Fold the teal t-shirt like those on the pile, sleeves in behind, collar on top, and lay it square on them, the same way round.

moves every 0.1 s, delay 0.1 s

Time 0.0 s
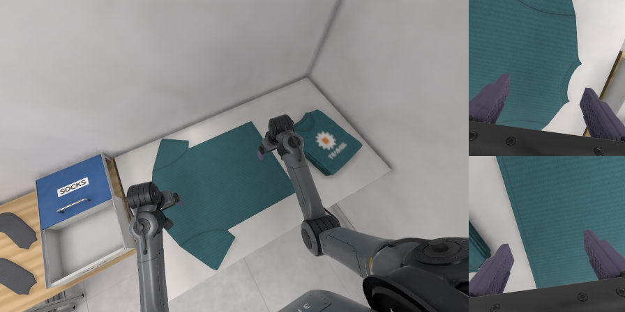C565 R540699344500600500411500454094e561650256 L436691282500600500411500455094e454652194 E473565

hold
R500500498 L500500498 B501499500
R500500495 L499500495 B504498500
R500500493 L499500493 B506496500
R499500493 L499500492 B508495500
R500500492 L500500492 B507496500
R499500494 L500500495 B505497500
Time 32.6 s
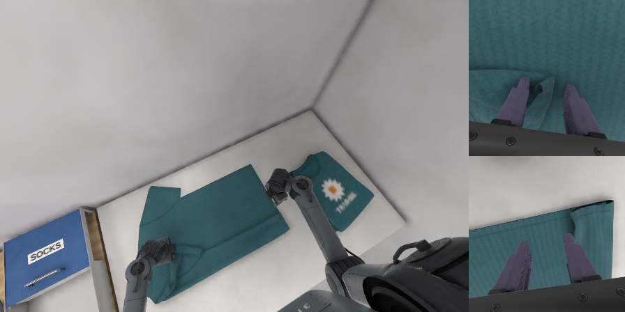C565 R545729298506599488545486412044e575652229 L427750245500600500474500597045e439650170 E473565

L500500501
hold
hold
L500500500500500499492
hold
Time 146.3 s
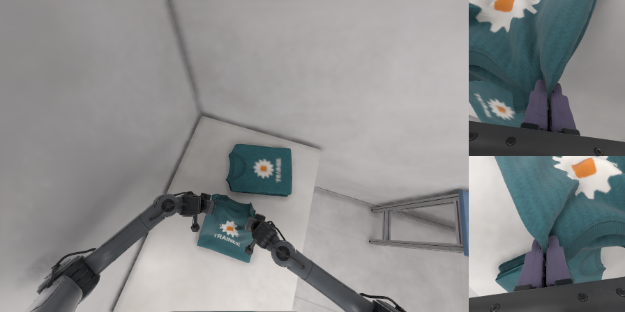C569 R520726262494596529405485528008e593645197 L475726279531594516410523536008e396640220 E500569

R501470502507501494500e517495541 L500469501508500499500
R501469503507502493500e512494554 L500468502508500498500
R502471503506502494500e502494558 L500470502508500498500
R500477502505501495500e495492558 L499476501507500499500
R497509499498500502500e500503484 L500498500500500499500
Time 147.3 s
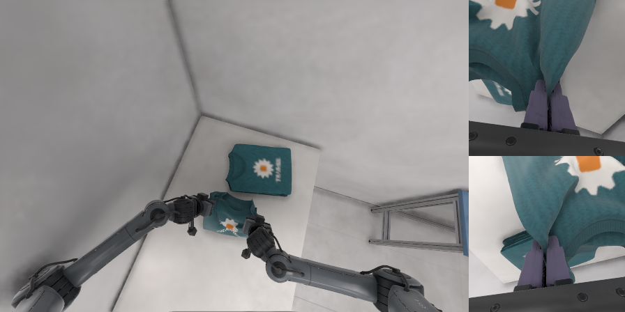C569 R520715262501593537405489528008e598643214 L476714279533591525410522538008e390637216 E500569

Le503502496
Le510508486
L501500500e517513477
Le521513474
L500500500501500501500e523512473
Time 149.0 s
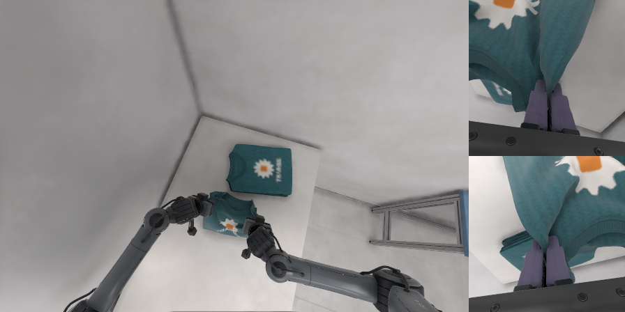C569 R519715263500593537405489528008e598643213 L476714280533591526410521539008e408646197 E500569

R499499502500502499500 L499500505499502500500 B497493510
R498500502500503500500 L499500506500503500500 B496492512
R497500502500503500500 L500500507500503500500 B496491515
R497499503500503500500 L500500508500503500500 B496490517
R497499503500504500500 L500500509500504500500 B495488519
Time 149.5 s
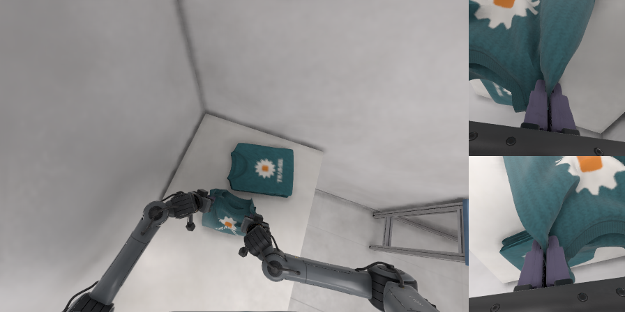C569 R518715264503593538406489533008e596644216 L475714284534591524413522543008e409647201 E500569

R497500503500504500500 L500499509500504500500 B494487520
R497501503500504500500 L500500509500504500500 B494486521
R497500504500504500500 L499500510500505500500 B494486522
R497499504500504500500 L500500511500505500500 B494486523
R497500504499505500500 L500500511500504500500 B494486523
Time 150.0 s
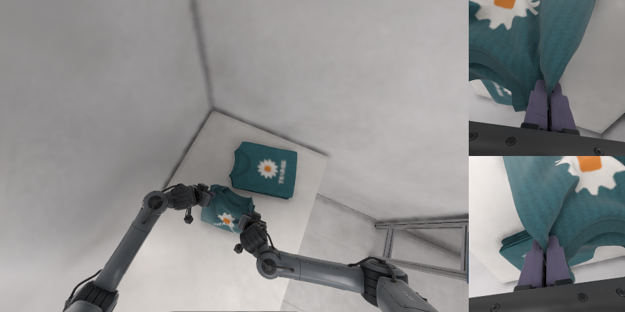C569 R517715266505593538409489540008e592645218 L475714288536591521416522550008e410648207 E500569

R496500504499505500500 L501500510500504500500 B494486522
R497500504500504500500 L501499510500504500500 B494486522
R498500504500504500500 L501499510500504500500 B494487521
R497500504500504500500 L501500509500504500500 B495488520
R497499504500503500500 L500500508500504501500 B495488518
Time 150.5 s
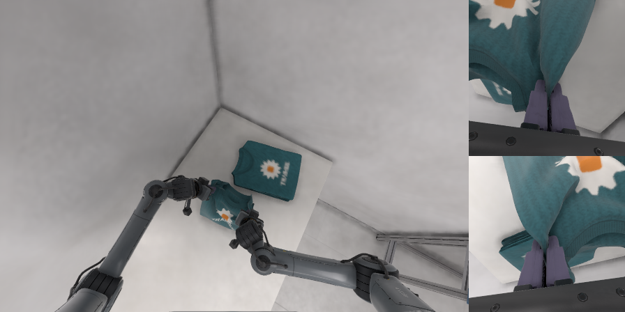C569 R515715268508593536413489548008e588646220 L476714294538591518420522556008e411648215 E500569

R498499504500503499500 L501500508500504501500 B495489516
R499500502500503500500 L501500507500503500500 B496491515
R498500502500502500500 L500500505500502500500 B497493513
R498500502500502500500 L499499505500502500500 B497494510
L501499503 B498495507
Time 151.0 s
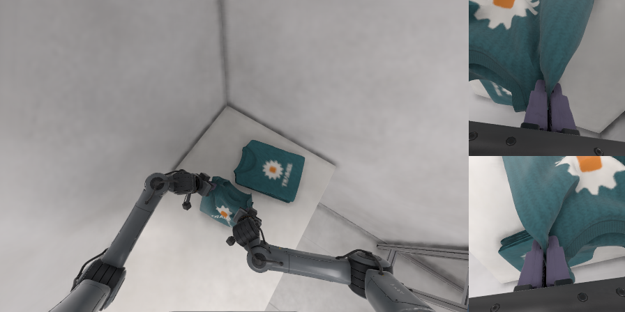C569 R514715270511593536415489552008e586646223 L476714298538591516424521561008e413647220 E500569

L501500502 B499497504
L500500501
hold
hold
hold
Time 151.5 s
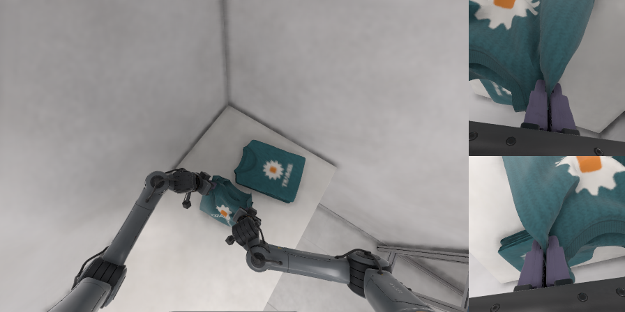C569 R514715270511593536416489553008e586646223 L476714298538591516424521561008e413647220 E500569

hold
hold
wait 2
R501493501501500498500 L500493501502500499500
R501486502502500497500 L500485501504499498500
R503480504503500495500 L500479502505498498500
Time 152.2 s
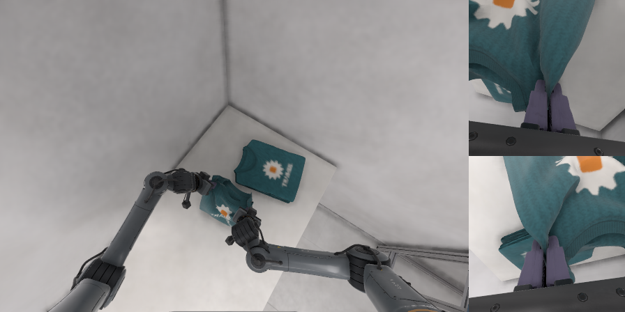C569 R514712270512592538415490552008e586644231 L476711299540590519424521561008e412647219 E500569

R505477503503500494500 L501476501505498498500
R508473507503499493500 L501472502506497497500
R509469507503498493500 L501469501507496497500
R512464509503496493500 L502464499506494497500
R515462513503493494500 L504461498505491497500
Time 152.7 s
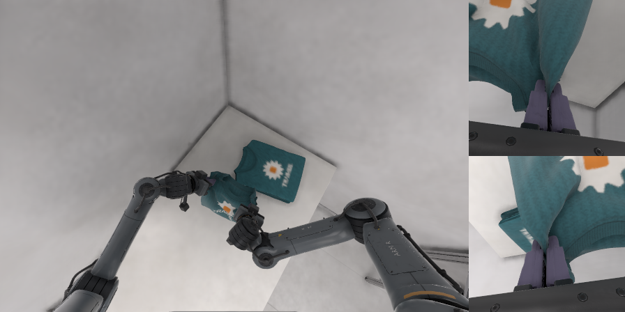C569 R518698273521587544413495549008e585631256 L477697299542586530421518559008e409647213 E500569

R516469515503491495500e522476514 L507470497505489498500
R516480515502489496500e527484501 L509481496504487498500
R516488516501485498500 L510488495502485499500
R515492518500483499500 L511492496501483500500
R514496515500485500500 L511495495500485500500
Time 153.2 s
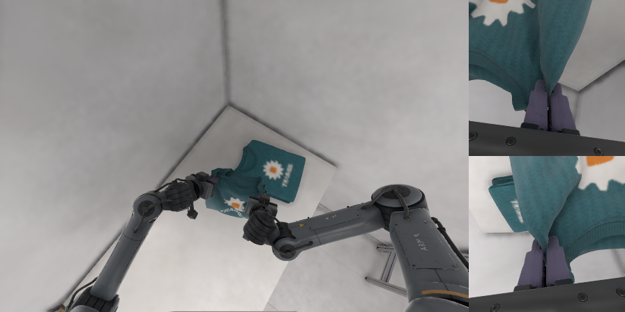C569 R526686282516584551404500529008e597619262 L481684297535582545410518539008e411648203 E500569

R511497513501487500500 L509496494500487500500
R509497513501488501500 L508496495501488500500e477493516
R508497511501489501500 L508497496501490500500e474491527
R508498509501491500500 L507498496500491500500e479490531
R508497511501492499500e500521438 L508498497500491500500
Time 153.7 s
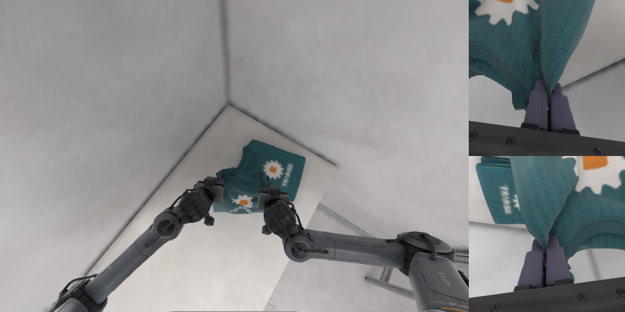C569 R532684288503584554400499506008e610629235 L486682294524582552403517518008e404645207 E500569

R508498509501492500500e493519437 L508498497500492500500
R508499509501492500500e486518438 L509498496500492500500
R507498511501491500500e474518439 L511498496500491500500
R510497512501490500500e461518442 L512498496500490500500
R513498510500490500500e450517449 L512499494499489500500
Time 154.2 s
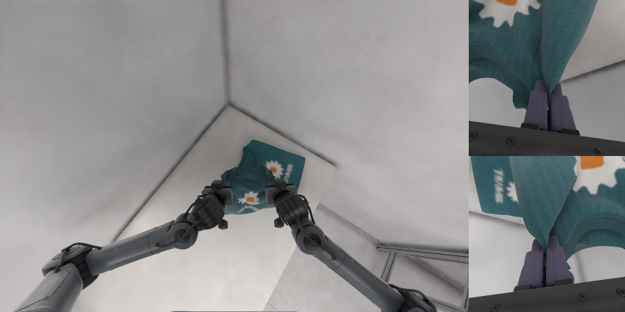C569 R536682294494584554401500490008e603641202 L491681292516582555402517502008e399639228 E500569

R515499512500489500500e437517462 L514499492499488500500
R516499515500487500500 L517499491499487500500
R517500515500486499500 L519499491500487500500
R517500514499486499500 L521499490500486500500e541487538
R516500514499486499500e443507542 L522498490499486501500e544491528
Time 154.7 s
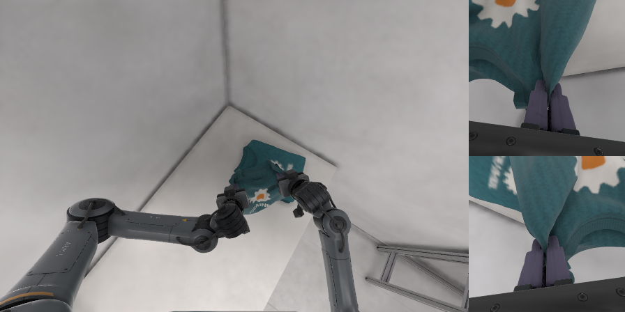C569 R544682301482584552406500467008e567649186 L500681288502582558404518479008e410630257 E500569

R513500513499487500500e470503548 L521498491499487501500
R513499512500488500500e504503545 L520500491500488500500
R511499512500489500500e540503533 L518500492500490500500
R510500511499491499500e555500523 L516499493499492500500
R510500509499493499500e551496516 L513499493499493500500
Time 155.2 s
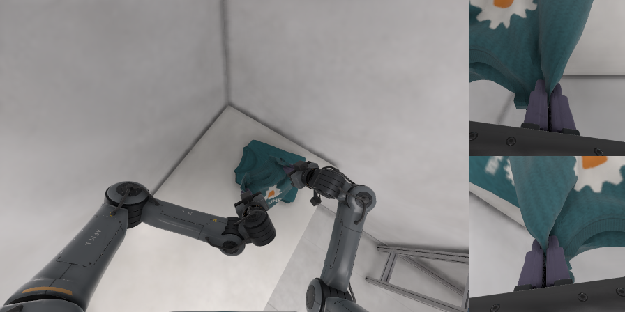C569 R551682308471584547415500447008e559652206 L511680283489582557411517458008e431627266 E500569

R507499507500494500500e537495510 L509500495500494500500
Re519497505
hold
hold
hold
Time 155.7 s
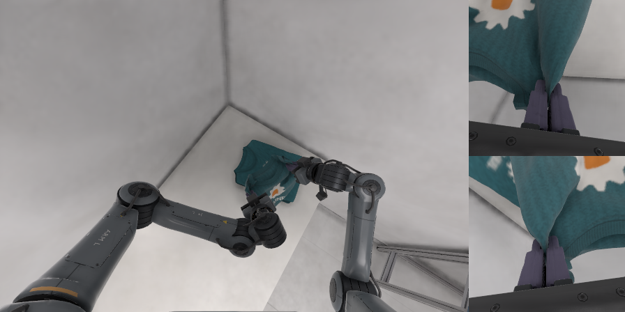C569 R553682310468584544419500442008e575650211 L514680282486582556414517452008e438627266 E500569

R501500500
hold
hold
R501500501
hold
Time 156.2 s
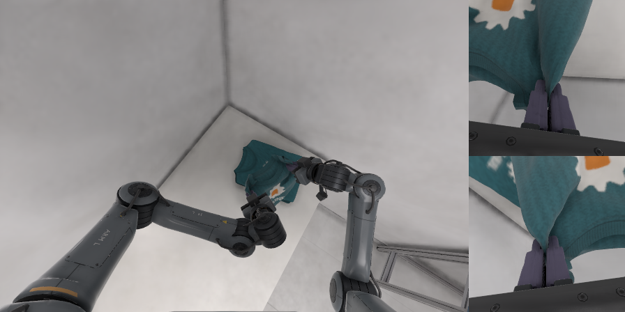C569 R553682310468584544419500442008e575650211 L514680282486582556414518452008e438627266 E500569

hold
hold
hold
hold
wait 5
R500500500502501499500e501500492 L500500500501500500500
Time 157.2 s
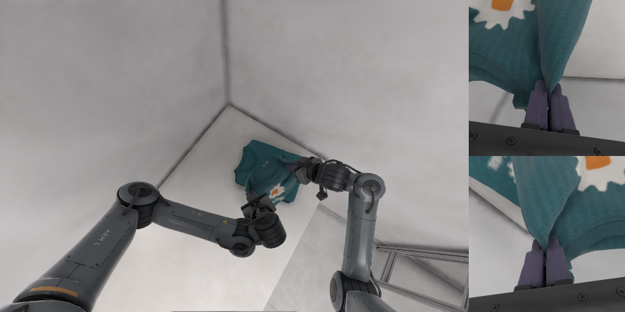C569 R554682310468584544419500442008e575650211 L514680282486582556414518452008e438627266 E500569

R500500500504503497500e502500483 L500500500502501500500
R500500500506504496500e504499475 L500500499502501500500
R500500500507505495500 L500500500503501500500
R501500500508506495500 L500500500504501500500
R500499500508506495500 L500500500503502499500
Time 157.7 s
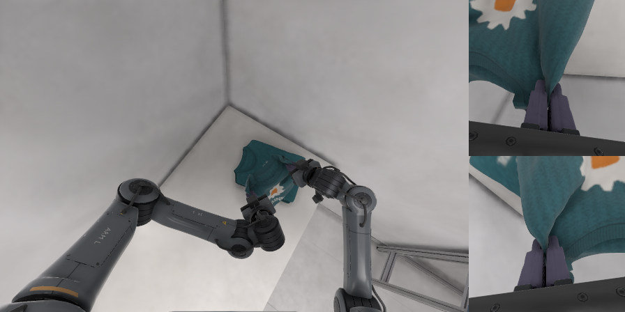C569 R553682310477581553415510448008e576650202 L514680282487579560413520455008e438626268 E500569

R501498500507505496500 L500500499502501499500
R501499499505504497500 L500500500502501500500
hold
R500499500501501499500
hold
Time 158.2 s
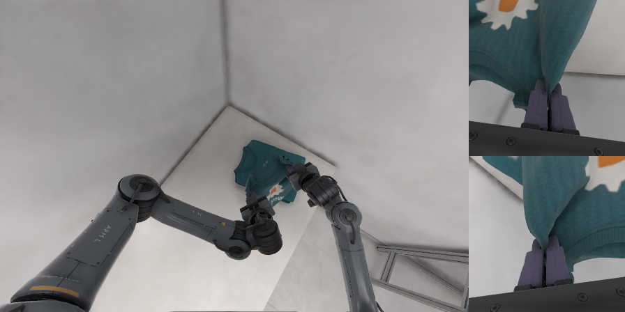C569 R554682310485578561413519455008e580648190 L514680282489577563412522457008e439623270 E500569

hold
hold
B500498501
B499492505
B498484512
R502500500 B497475518
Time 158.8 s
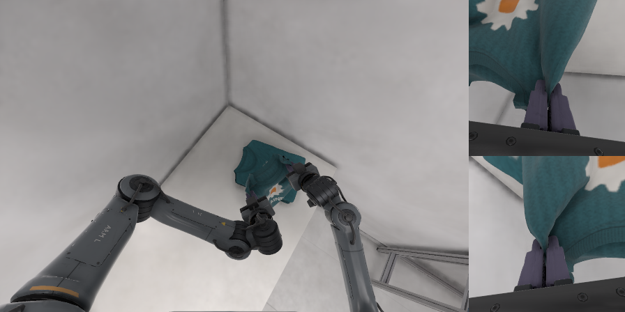C569 R553682310485578561413519455008e579648190 L514681282489577563412522457008e438623270 E500569

B496467523
B495460528
B494454533
B494447538
B494442541
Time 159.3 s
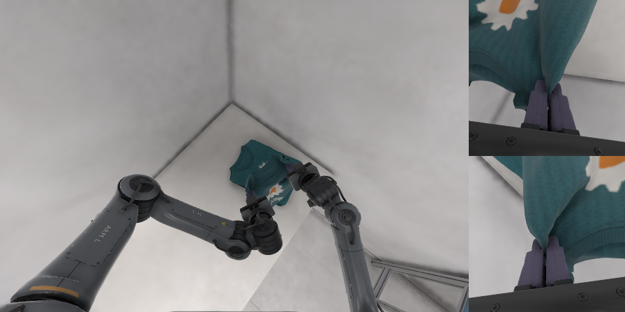C569 R553682310486578561412519455008e577648189 L514681282489577563412522457008e437623271 E500569

B494438544
B493435546
B493433548
B493431548
B493431548
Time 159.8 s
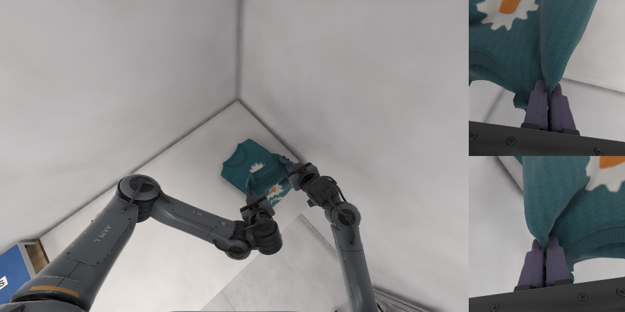C569 R554682310486578561412519456008e580648190 L514681282489577563412522457008e439623270 E500569

B493432548
B494435547
B494438545
B494442541
B494447537
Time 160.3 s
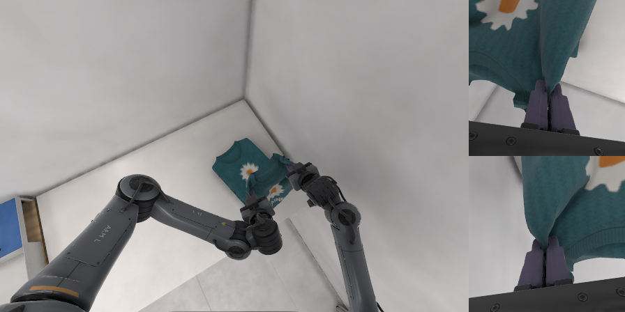C569 R554682310486578561412519456008e577648189 L514680282489577563412522457007e437623271 E500569

B494453534
B495459530
B496466524
B497474518
B498483512
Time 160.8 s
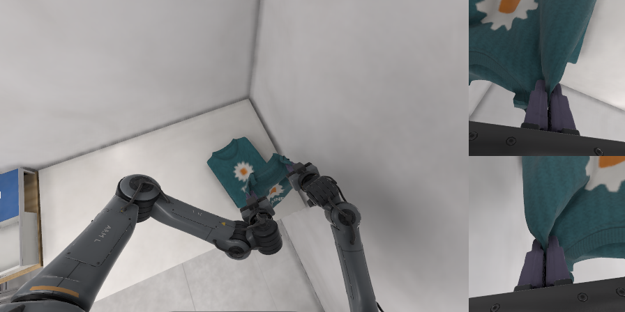C569 R554682310486578561413519455008e578648190 L514680282489577563412522457007e438623270 E500569

B498491507
hold
hold
hold
hold
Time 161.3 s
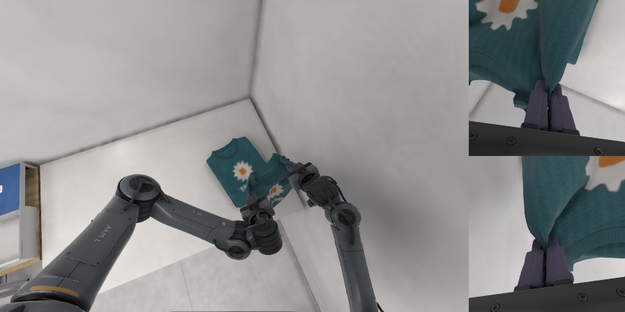C569 R553682310486578561412519456008e580648190 L514681282489577563412522457007e439623270 E500569

hold
hold
hold
hold
hold
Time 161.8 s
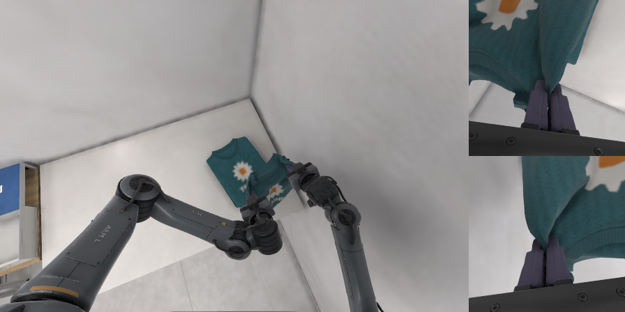C569 R554682310486578561412519456008e580648190 L514680282489577563412522457007e439623270 E500569

hold
hold
hold
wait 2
R498500502 L498500503
R497500505 L496500506
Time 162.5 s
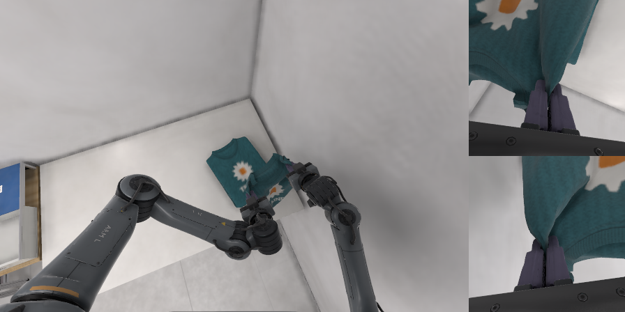C569 R554682310486578561412519456008e580648190 L514681282489577563412522457007e439623270 E500569

R495501508 L494501508500500500500
R494501509 L493501510
R492502511 L491502512
R491504513500501500500 L490504514500501500500
R491506513 L490506515
